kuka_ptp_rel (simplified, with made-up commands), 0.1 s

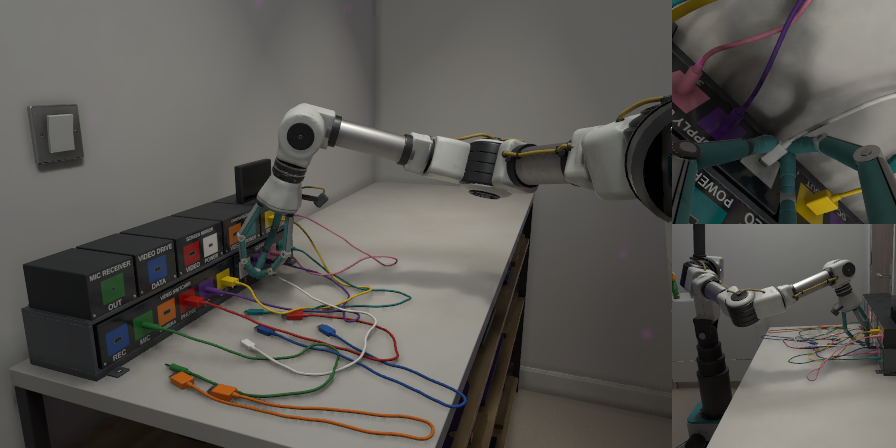R joints 77 51 -56 82 -115 86 99, 724 -316 42, 37 0 -93, -23 97 -9, 7, tips 0 -14 199, 7 5 199, -2 6 198. Torso joints 246. Base. Camera 199 549 393, 37 -89 -25, -93 -38 -1

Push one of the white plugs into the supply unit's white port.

PTP_REL {A1 0.13, A2 -0.19, A3 -0.02, A4 -0.38, A5 0.14, A6 0.23, A7 -0.27}
GRIP(17.7)
SET_middle({middle_x 0.2, middle_y 0.2, middle_z -1.2})
